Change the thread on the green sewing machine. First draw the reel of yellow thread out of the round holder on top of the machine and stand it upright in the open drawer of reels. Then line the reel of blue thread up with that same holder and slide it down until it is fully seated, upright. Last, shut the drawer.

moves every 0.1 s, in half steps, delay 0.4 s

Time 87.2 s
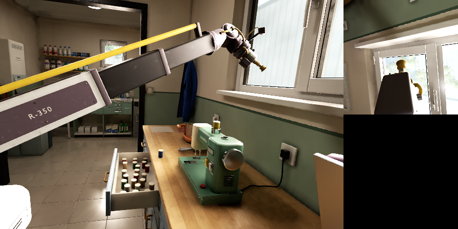C510 R588484436579561491503511599040e531465428

hold
R494506503503502504500
R489514508506504509500
R481524516511508516500
R474534521516512521500
R468542525517514525500
R466546525517516527500
R466546525518518529500
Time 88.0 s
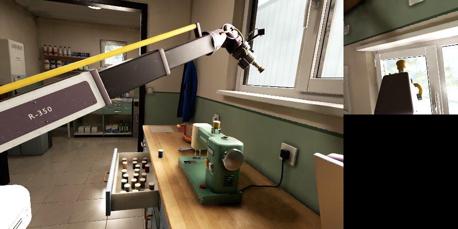C510 R586487437575566491506507600040e531465429

R464544525518518529500
R464544525516518528500
R465544527516520528500
R466544527514520530500
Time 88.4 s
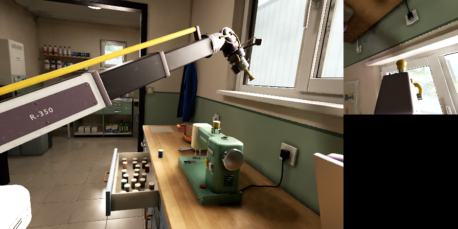C510 R580495442562578493515497599040e531467432

R466546527512522530500
R466546525512522530500
R464544525512522528500
R466544525510522529500
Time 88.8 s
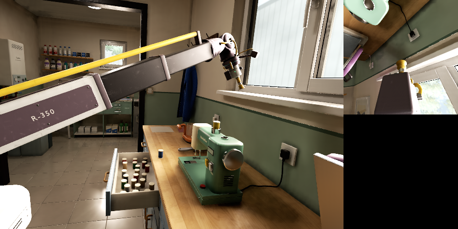C510 R572506448541591495533490594040e533471437

R466548525508522529500
R468550525506520529500
R472548522505518526500
R479544516504514520500
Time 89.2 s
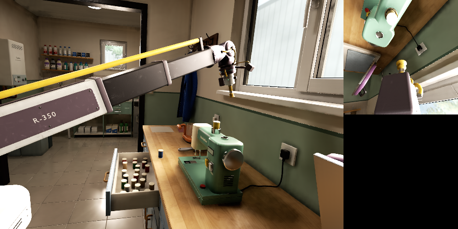C510 R565514453523597497547491588040e534475440

R487538509502508510500
R494528503501502504500
R498518500
R500508500
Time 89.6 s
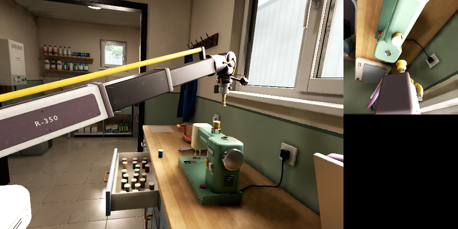C510 R559525458503600500561498579040e537483444

R500504500
hold
hold
R498502500
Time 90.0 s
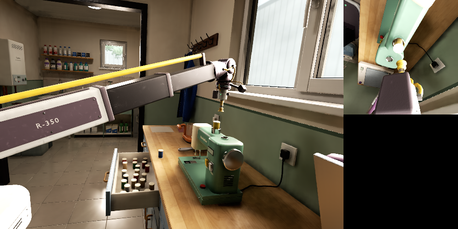C510 R558530458500600500562500578040e538488445

R491520504
R483538505
R483546505
R489546504
R496538503
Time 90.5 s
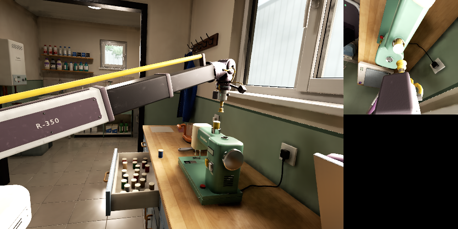C510 R558531459500600500562500578040e538489445

R500526500
R500514500
hold
hold
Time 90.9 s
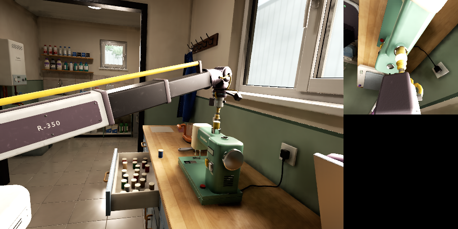C510 R555540460500600500562500578040e535497445

R500502500500500500460
hold
hold
hold
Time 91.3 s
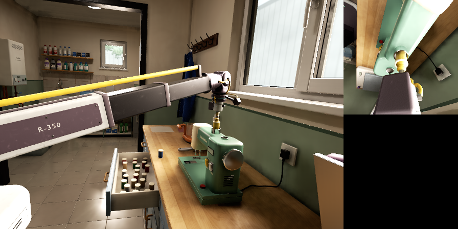C510 R555543460500600500562500578040e535500445

hold
hold
hold
hold
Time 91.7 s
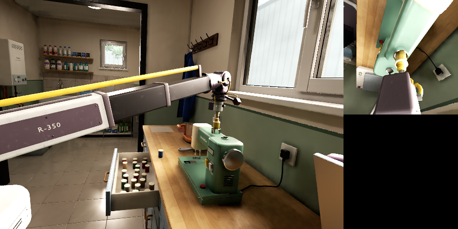C510 R555543460500600500562500578000e535500445

R500488500
R500472500
R500454500
R500446500
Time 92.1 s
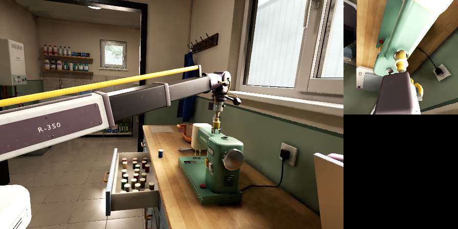C510 R555543460500600500562500578000e535500445

R500452500
R500464500
R500480500
hold
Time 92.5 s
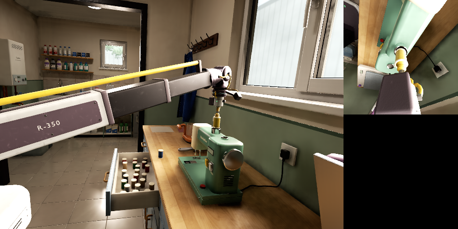C510 R555535460500600500562500578000e535493445

hold
hold
R482502512501500496500
R461502528506500491500
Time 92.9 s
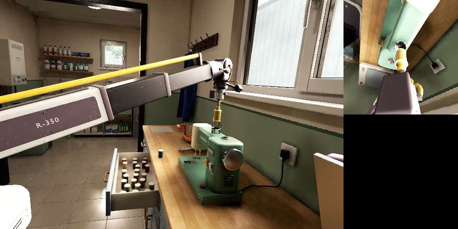C510 R554530460500600500562500578000e535488445

R435504545513500485500
R421506556519500480500
R412512562522500477500
R408516563526500477500
R410526562530500476500
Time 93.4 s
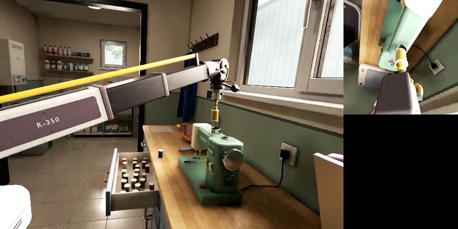C510 R551530463503600502562496578000e530489447

R414538561532500477500
R418548559531498480500
R421554556531498482500
R423560554530498484500
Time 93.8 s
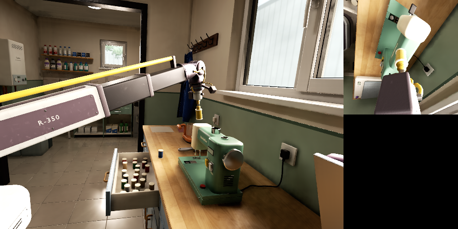C510 R533533475519597517560475576000e506493450

R426564551528498486500
R428568551521498494500
R428570549513496502500
R430570548507496505500
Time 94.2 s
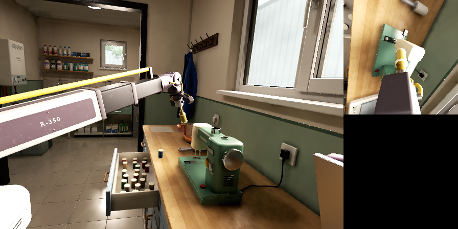C510 R515542488533586539553449568000e483506451

R430572548505496507500
R430572550503498507500
R430572550500498510500
R430572550491496514500
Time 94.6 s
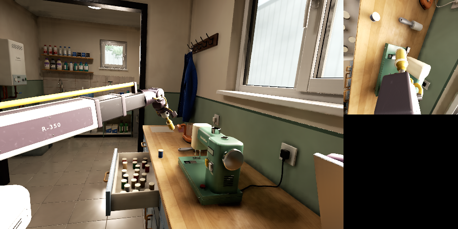C510 R499557499537577552549437560000e467522453

R430572548481496518500
R430570548476498521500
R428572551472498522500
R428572551469498520500
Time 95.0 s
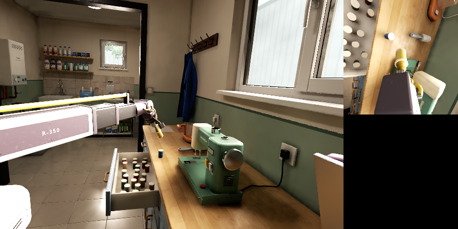C510 R482574510530579554552439560000e454538464

R430570550467500519500
R430570548467500519500
R430570550467498517500
R430574548468498514500
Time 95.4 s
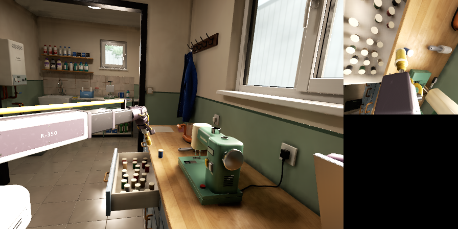C510 R469588520519589541558456569000e449544477

R432574548470500512500
R442574540477500508500
R457570531485500505500
R477560517
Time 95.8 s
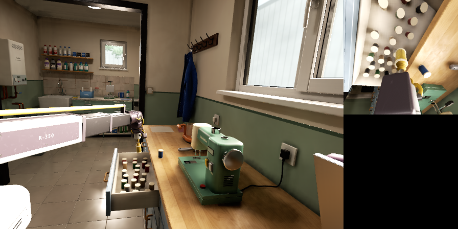C510 R452605531505599515562485577000e440557503

R491546506
R498530500
R500518500
hold
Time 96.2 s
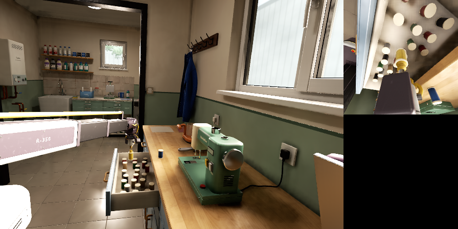C510 R441619539500600501562499578000e435567514

R500502500
hold
hold
R496522501
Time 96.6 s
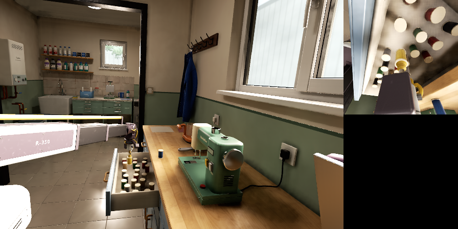C510 R440626540500600500562500578000e434573516

R492546500
R488562500
R488564500
R492552502
R498532500
